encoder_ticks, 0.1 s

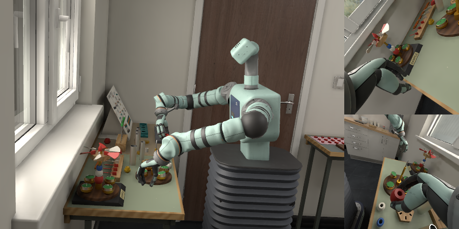R joints 53 55 -43 111 117 -76 22, 415 -90 158, -37 20 -91, 48 88 -1, 29, tips 13 16 104, 20 57 105, 5 58 106. L joints 61 92 -74 104 97 -33 13, 499 376 113, 0 0 -100, -91 42 0, 19, tips 13 -24 105, 20 -55 105, 5 -55 105. Torso joints 240. Base. Camera 532 1634 689, -8 -97 -23, -99 6 9
2648,2672,1559,3306,3380,1187,2301,29,13,16,104,20,57,105,5,58,106,2743,3092,1203,3236,3150,1675,2192,19,13,-24,105,20,-55,105,5,-55,105,240,0,0,2048

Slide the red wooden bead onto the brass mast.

2742,2618,1531,3269,3382,1172,2370,15,14,29,102,19,52,104,5,51,103,2743,3093,1203,3237,3150,1676,2191,19,13,-24,105,20,-55,106,5,-55,105,240,0,0,2048
